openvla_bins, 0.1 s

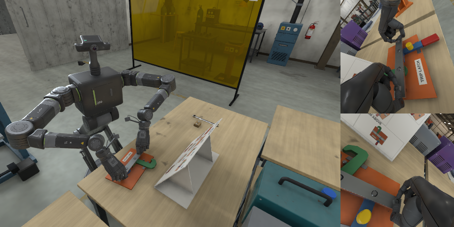R -257 324 902, -6 83 56, 85 34 -41, 4, tips 18 32 106, 18 60 109, 7 44 64, -10 41 57, -21 41 52. L -177 225 1057, -6 82 56, 4 -56 83, 4, tips 18 -33 106, 19 -60 108, 6 -44 65, -10 -41 57, -21 -40 52. Base. Camera 818, 6 -83 -56

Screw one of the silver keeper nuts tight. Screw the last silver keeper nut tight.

128 128 128 127 147 141 0 128 128 128 128 128 128 128 129 128 128 128 128 128 129 128 128 128 128 125 148 140 0 128 128 128 128 128 128 128 128 128 128 128 128 128 128 128 128 128 128
